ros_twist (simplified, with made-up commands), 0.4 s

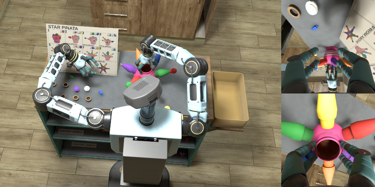R 487 13 1032, 1 0 -100, -41 91 0, 54, tips 19 -35 131, 19 35 131, -19 35 131, -19 -35 131. L 453 312 1027, 1 -69 -73, 100 0 1, 47, tips 18 32 130, 19 -32 131, -19 -31 131, -19 31 131. Base. Camera -635 45 2566, 53 -1 -85, 5 -100 4

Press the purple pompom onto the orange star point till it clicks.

right_twist: {linear: {x: 0.000, y: 0.000, z: 0.000}, angular: {x: 0.00, y: 0.00, z: 0.00}}
right_gripper: {position: 0.039}
right_thumb: {thumb_x: 0.000, thumb_y: 0.000, thumb_z: 0.000}
right_index: {index_x: 0.000, index_y: 0.000, index_z: 0.000}
right_middle: {middle_x: 0.000, middle_y: 0.000, middle_z: 0.000}
right_ring: {ring_x: 0.000, ring_y: 0.000, ring_z: 0.000}
left_twist: {linear: {x: -0.085, y: 0.186, z: -0.074}, angular: {x: 0.54, y: 0.03, z: 0.14}}
left_gripper: {position: 0.047}
left_thumb: {thumb_x: 0.000, thumb_y: 0.000, thumb_z: 0.000}
left_index: {index_x: 0.000, index_y: 0.000, index_z: 0.000}
left_middle: {middle_x: 0.000, middle_y: 0.000, middle_z: 0.000}
left_ring: {ring_x: 0.000, ring_y: 0.000, ring_z: 0.000}
cmd_vel: {linear: {x: 0.000, y: 0.000}, angular: {z: 0.000}}
